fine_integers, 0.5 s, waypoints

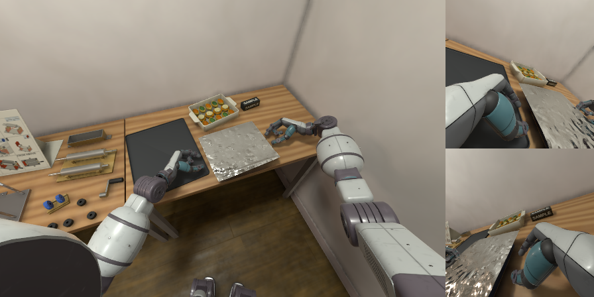R 739 -146 839, -45 71 -54, 85 53 0, 23, tips 21 28 153, 22 88 155, 9 54 93. L 536 187 843, 42 -75 -51, -87 -50 1, 23, tips 21 -28 153, 22 -88 155, 9 -54 93. Base. Head 9 53. Camera 128 11 1518, 59 9 -80, 15 -99 0
73909,-14612,83858,-10668,-19236,-5831,2298,2107,2803,15294,2232,8837,15476,877,5445,9279,53590,18747,84261,20492,-11797,11545,2304,2124,-2804,15322,2233,-8847,15515,873,-5448,9281,0,0,0,1556,9312

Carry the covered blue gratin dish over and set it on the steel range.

73942,-14545,83606,-10674,-19236,-5791,2319,2117,2785,15296,2224,8846,15473,874,5443,9286,53870,18670,83534,20338,-11462,12168,2326,2134,-2783,15324,2224,-8858,15513,871,-5451,9280,11,-6,3,1550,9311
